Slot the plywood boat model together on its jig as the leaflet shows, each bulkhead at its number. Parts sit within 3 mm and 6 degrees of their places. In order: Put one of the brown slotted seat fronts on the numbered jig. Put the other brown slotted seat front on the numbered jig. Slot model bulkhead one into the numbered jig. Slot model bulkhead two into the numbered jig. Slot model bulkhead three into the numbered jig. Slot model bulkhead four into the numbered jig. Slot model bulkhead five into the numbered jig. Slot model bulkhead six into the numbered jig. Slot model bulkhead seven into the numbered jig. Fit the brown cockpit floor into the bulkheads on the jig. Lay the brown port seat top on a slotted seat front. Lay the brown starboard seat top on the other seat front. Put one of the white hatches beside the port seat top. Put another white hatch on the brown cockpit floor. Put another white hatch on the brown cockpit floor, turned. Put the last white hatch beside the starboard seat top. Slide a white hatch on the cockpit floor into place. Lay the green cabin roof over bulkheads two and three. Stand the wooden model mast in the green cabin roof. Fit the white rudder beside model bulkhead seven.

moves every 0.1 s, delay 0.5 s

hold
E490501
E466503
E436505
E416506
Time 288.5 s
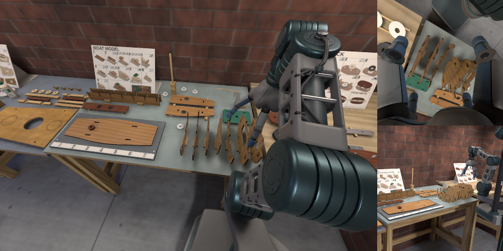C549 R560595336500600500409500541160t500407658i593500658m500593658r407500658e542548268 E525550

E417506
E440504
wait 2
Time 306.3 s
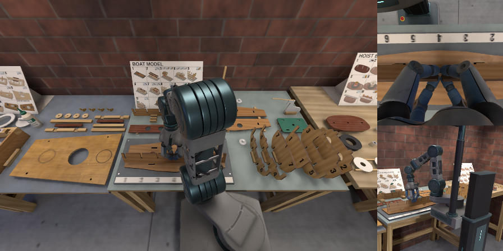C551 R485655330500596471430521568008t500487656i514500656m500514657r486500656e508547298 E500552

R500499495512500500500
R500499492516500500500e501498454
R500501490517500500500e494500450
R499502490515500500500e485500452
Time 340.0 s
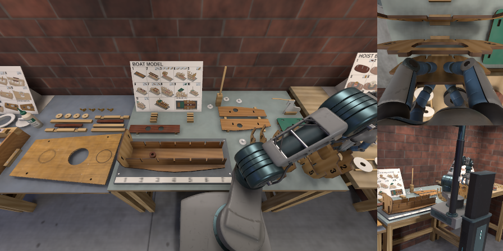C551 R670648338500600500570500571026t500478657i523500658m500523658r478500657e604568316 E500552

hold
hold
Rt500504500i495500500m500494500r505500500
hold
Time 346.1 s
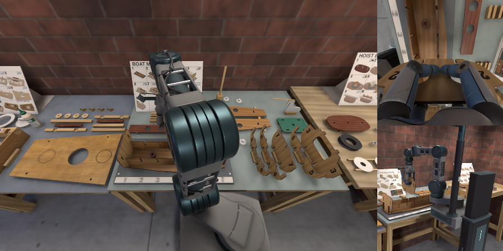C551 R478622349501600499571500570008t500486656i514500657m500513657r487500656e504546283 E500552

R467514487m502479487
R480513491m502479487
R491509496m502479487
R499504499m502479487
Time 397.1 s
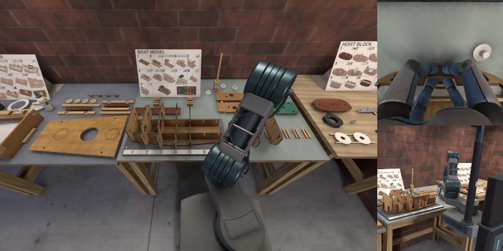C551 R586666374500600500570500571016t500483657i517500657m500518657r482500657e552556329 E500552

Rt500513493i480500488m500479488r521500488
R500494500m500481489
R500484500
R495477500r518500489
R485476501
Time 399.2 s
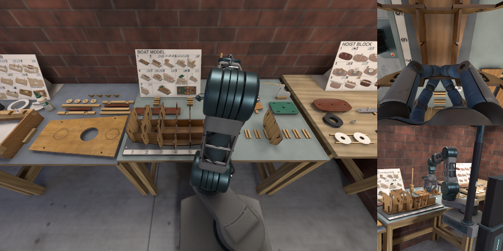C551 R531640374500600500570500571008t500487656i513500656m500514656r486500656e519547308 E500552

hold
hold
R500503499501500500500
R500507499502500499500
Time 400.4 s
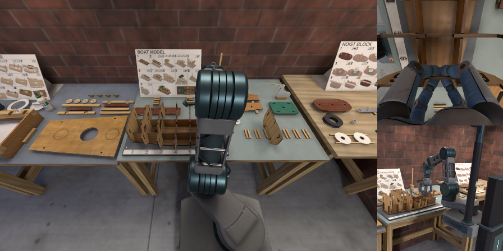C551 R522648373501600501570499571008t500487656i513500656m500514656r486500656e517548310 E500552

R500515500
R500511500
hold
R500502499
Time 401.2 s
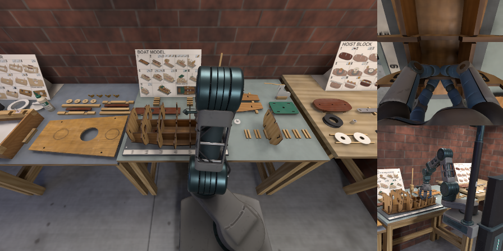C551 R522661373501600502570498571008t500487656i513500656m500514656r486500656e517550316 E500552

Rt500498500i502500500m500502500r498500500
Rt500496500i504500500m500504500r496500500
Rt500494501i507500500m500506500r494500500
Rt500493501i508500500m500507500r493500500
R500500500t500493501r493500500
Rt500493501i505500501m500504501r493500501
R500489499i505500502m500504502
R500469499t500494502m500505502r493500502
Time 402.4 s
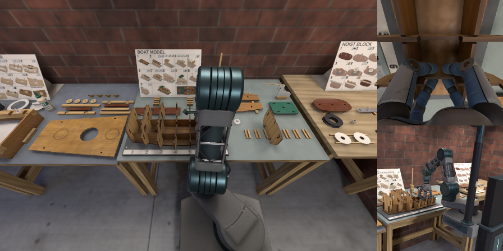C551 R522661373501600502570499571023t500478656i520500656m500521656r479500656e517550315 E500552

R555490505498500500500t500499501i503500501m500504501r498500501
R556492505i503500501m500503501
R556493504499501500500
R556494502r499500501
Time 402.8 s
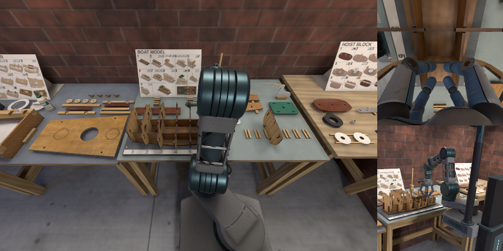C551 R530647374500600501570499571022t500478657i520500656m500520656r478500656e520548310 E500552

R555494502
R555493501
R555493500
R556493498
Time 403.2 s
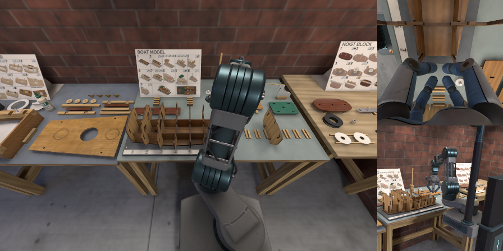C551 R553642376500600500570500571024t500478657i521500657m500521657r478500657e530548315 E500552

R555494497500500500500
R555494496
R555494496
R555493495501500499500
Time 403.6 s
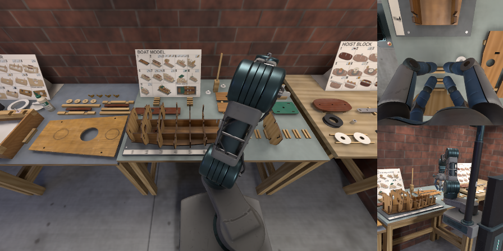C551 R576639377500600499570501571025t500478657i522500657m500522657r477500657e542550320 E500552

R544495495
R524497497
R507499499
hold
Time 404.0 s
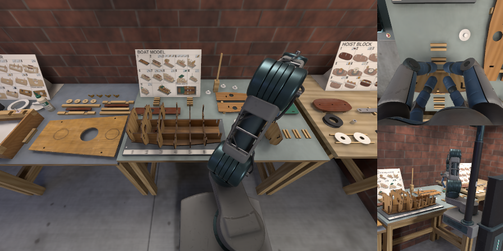C551 R599637375499600499570501571025t500478657i522500657m500522657r477500657e557552324 E500552

R500500500500500500500
hold
hold
R499516500
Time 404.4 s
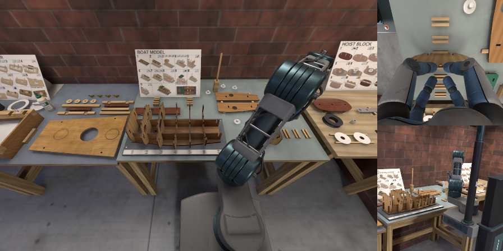C551 R614635374500600500570500571025t500478657i522500657m500522657r477500657e564554325 E500552

R498532501
R499540501
R499539500
R500539499
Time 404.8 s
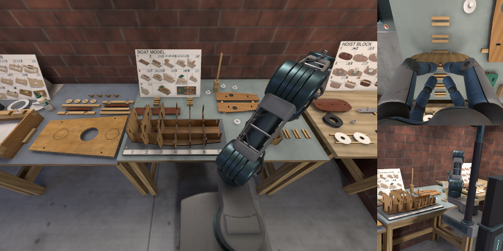C551 R614635374500600500570500571025t500478657i522500657m500522657r477500657e564554325 E500552

R500537500
R500525500
R500511500e499505503
hold
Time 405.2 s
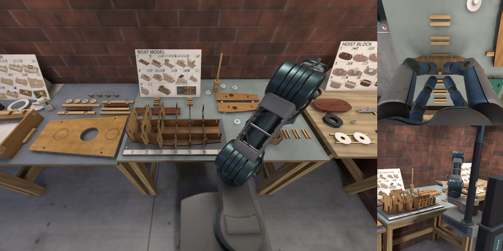C551 R614648374500600500570501571025t500478657i522500657m500522657r477500657e567556328 E500552

R499500500
hold
hold
hold
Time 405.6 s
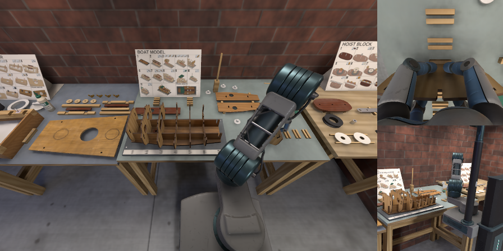C551 R614660374499600500570501571025t500478657i522500657m500522657r477500657e569559331 E500552

Rt500505500i495500500m500495500r505500500
hold
Rt500505500m500495500r505500500
Rt500505500i495500500m500495500r505500500
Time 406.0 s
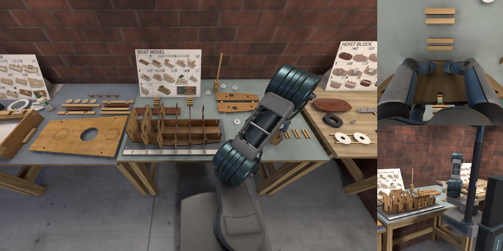C551 R614661374500600500570500571025t500478657i522500657m500522657r477500657e569560331 E500552

Rt500505500i495500500m500495500r505500500
Rt500501500i495500500m500495500r505500500
Rt500502499i499500499m500498499r502500499
Rt500507496i492500495m500490494r510500494
Rt500512494i484500491m500483490r517500490
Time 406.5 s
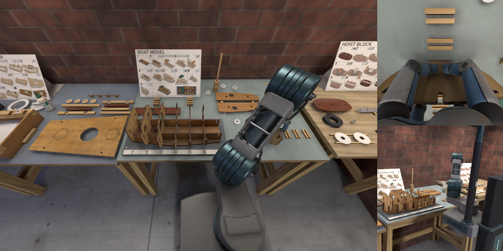C551 R614661374500600500570500571016t500483657i518500657m500518657r482500658e569560331 E500552

Rt500515492i479500488m500479487r521500487
R500494500t500513493m500481489
R500484500i481500489
R494478501r519500489
R484479502
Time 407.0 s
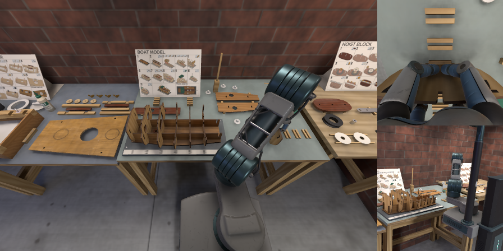C551 R614661374500600500570500571010t500486657i515500657m500515657r485500657e568560331 E500552

R472483503
R464486503
R458487503
R453486503499501501500
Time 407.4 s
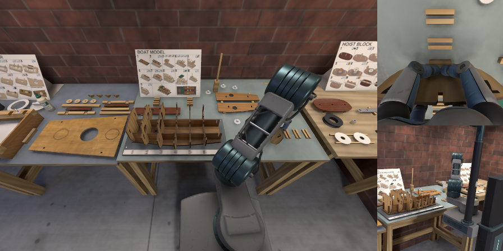C551 R613657374500600500570500571008t500487657i514500656m500514657r486500657e567558329 E500552

R450485503
R449485502
R449485501
R449485500
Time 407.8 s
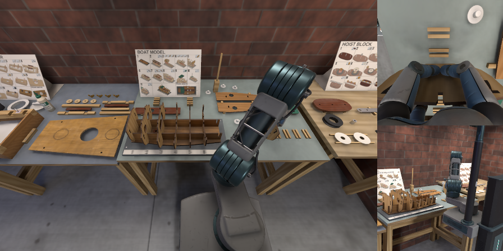C551 R601650375500600500570500571008t500487657i514500656m500514657r486500657e556554326 E500552

R449486499
R449487498
R449488497
R451489495500499500500
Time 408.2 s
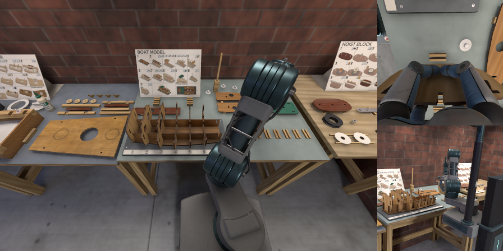C551 R580644376500600500571501570008t500487657i514500656m500514657r486500657e542550320 E500552

R457494495
R465503496
R478508498
R490506499
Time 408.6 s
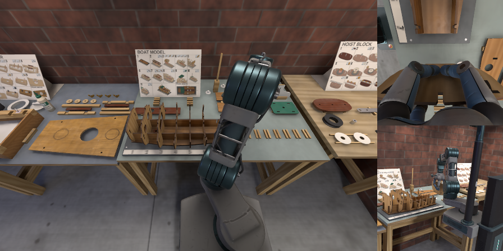C551 R559638376500600500571501570008t500487657i514500656m500514657r486500657e530548313 E500552

R498503500
hold
hold
hold
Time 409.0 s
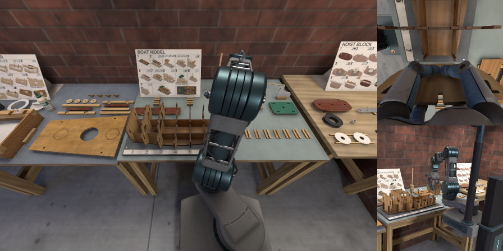C551 R542637374500600500570500571008t500487657i514500656m500514657r486500657e524547309 E500552

hold
R501503499501501501500
R501507498
R500509498
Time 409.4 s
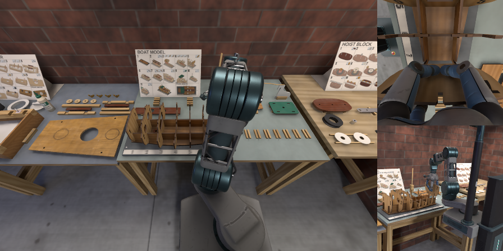C551 R541638374500600500570501571008t500487657i514500656m500514657r486500657e524547309 E500552

R500509499
R500512500
R500516500
R500518500
R500518500
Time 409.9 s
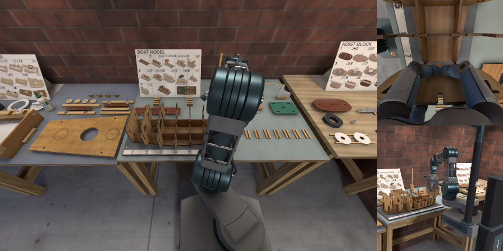C551 R541640373499600500571501570008t500487657i514500656m500514657r486500657e524547309 E500552

R500519500
R500518500
R500515500
R500510499
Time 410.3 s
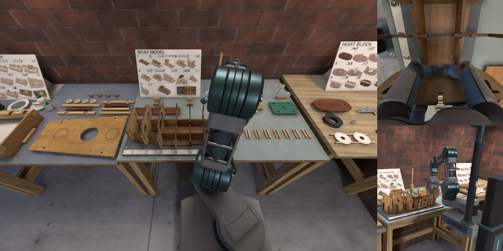C551 R541646373499600500571501570008t500487657i514500656m500514657r486500657e525548312 E500552

R500505500
R500502500
hold
hold
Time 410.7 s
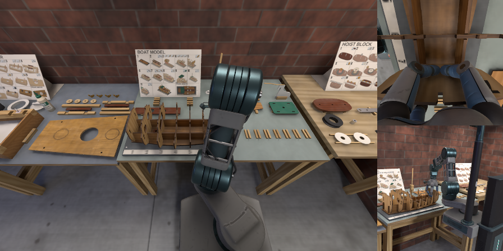C551 R541654373499600500571501570008t500487657i514500656m500514657r486500657e526549315 E500552

R500500500
hold
hold
hold
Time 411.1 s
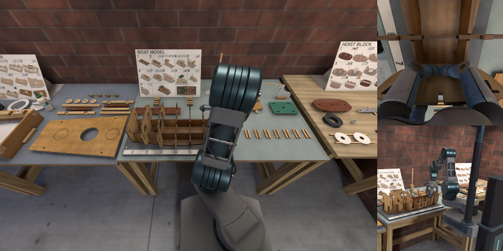C551 R541656373499600500571501570010t500486657i514500657m500515657r485500657e526549316 E500552

Rt500508496i488499494m500488494r512499494
Rt500501499i498500499m500498499r502500499
Rt500498500i502500500m500502500r498500500
Rt500496500i504500500m500504500r496500500
Rt500493500i507500500m500507500r493500500
Rt500492500i508500500m500507500r493500500
Ri506500500
Rt500498500i502500500m500502500r498500500
R500493500
R500475500
R500458500t500500501i500500501
R500452499
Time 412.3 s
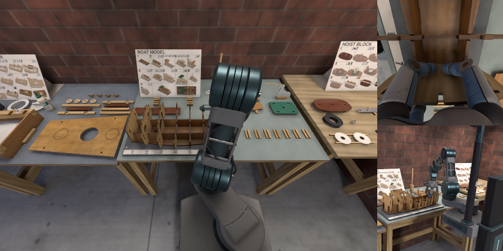C551 R541656373499600500571501570024t500478657i521500657m500521657r479500657e526549316 E500552

R500459500
R500477500
R501493500
hold
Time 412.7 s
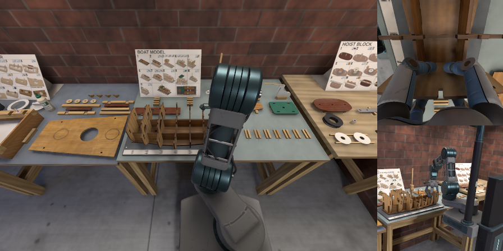C551 R541649373499600501571500570026t500477657i522500657m500523657r477500657e525548311 E500552

hold
R488492508502493499500t500497500i503500500m500504501r497500501
R475485517505486499500t500485500i515500500m500516501r485500501
R467485520506482499500t500477499i523500499m500524500r476500500
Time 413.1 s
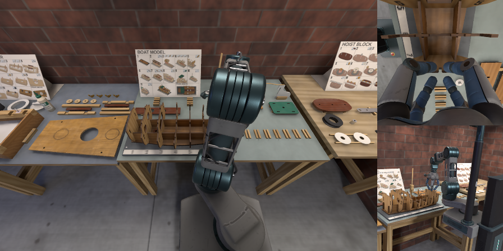C551 R541635373499600501571500570026t500477658i523500658m500522657r477500657e524547307 E500552

R467488520506482499500i520500500
R468490520506482498500
R467491521506482498500t500496500r495500500
R467493521506482498500i502500500
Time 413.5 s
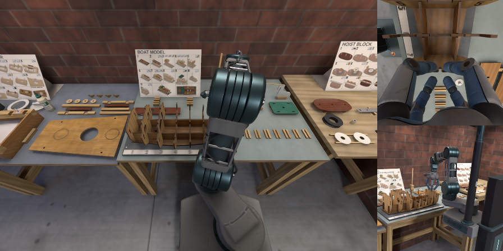C551 R538633375499600503566498575029t500476658i524500658m500524657r476500657e522547306 E500552

R468495521506482498500
R467497520506482497500
R467498520506483497500
R467499520506483497500
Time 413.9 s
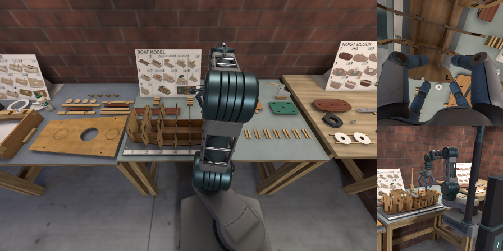C551 R524628384500599511544490589073t500454657i545500658m500546657r454500657e519547307 E500552

R468499520506483496500
R468500520506482496500
R467501520506482496500
R468502520506483495500
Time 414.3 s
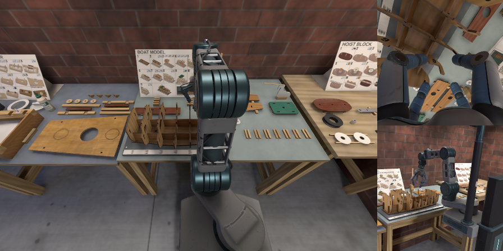C551 R510626393500598519519482596074t500453657i546500658m500547657r453500658e515548311 E500552

R468503520506483495500
R467505520506483494500
R468507520507484494500
R468510520506484494500
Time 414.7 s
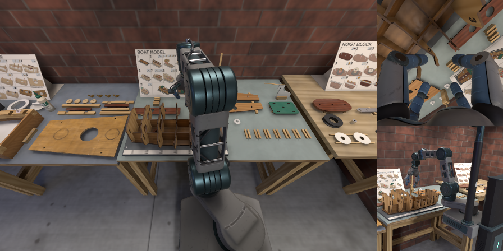C551 R497626402500596526493474596074t500453657i546500658m500547657r453500658e511550316 E500552

R468513520506483494500
R468517521506483493500
R467521520507484493500
R467525519507484493500
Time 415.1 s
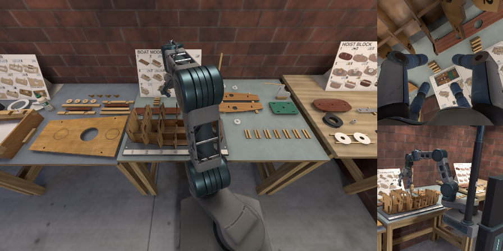C551 R483628410500594534467468589074t500453657i546500658m500547657r453500658e504554321 E500552

R470527517506485493500
R480519511504490495500
R492508505
R499501501
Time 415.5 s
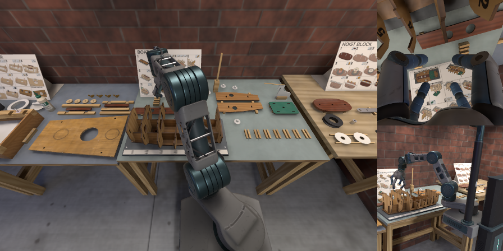C551 R469634419500591541444466575074t500453657i546500658m500547657r453500658e496560328 E500552

R501500500501500500500
hold
hold
hold
